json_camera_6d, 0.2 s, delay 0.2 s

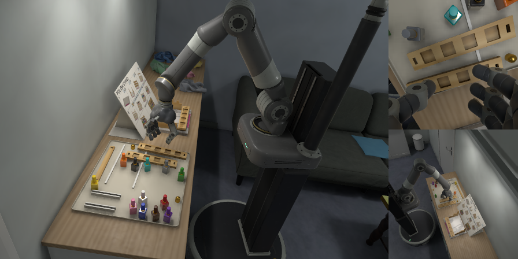R -156 34 1287, -15 81 56, -87 -38 31, 51, tips 0 -39 176, 30 36 178, 0 36 178, -30 36 178. Base. Camera 1687, 13 -81 -57
{"arm": {"position": [-0.156, 0.034, 1.287], "rotation": [-0.462, 0.446, -0.767, -0.874, -0.377, 0.307], "gripper": 0.051, "thumb": [0.000, -0.039, 0.176], "index": [0.030, 0.036, 0.178], "middle": [0.000, 0.036, 0.178], "ring": [-0.030, 0.036, 0.178]}, "base": [0.000, 0.000, 0.000]}

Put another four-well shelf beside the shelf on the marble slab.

{"arm": {"position": [-0.163, 0.059, 1.281], "rotation": [-0.822, 0.201, -0.533, -0.544, -0.555, 0.630], "gripper": 0.051, "thumb": [0.000, -0.039, 0.176], "index": [0.030, 0.037, 0.178], "middle": [0.000, 0.036, 0.178], "ring": [-0.030, 0.036, 0.178]}, "base": [0.000, 0.000, 0.000]}
